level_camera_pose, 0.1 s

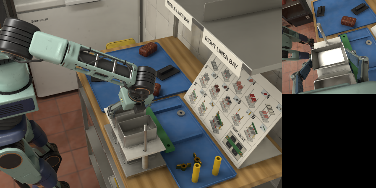R -46 826 908, -20 85 49, 93 0 37, 117. Base. Camera 970, 0 64 77, 100 0 0
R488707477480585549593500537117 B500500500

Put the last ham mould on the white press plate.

R488707477480585549593500537132
